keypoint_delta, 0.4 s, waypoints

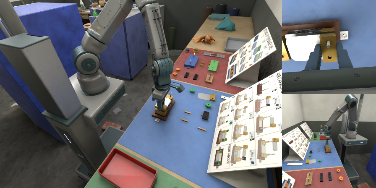R 75 511 491, 1 100 -1, -48 0 -88, 28. Base. Camera 588, -4 66 75, 100 5 0

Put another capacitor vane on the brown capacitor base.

R500510500493500489506500512 B500500500
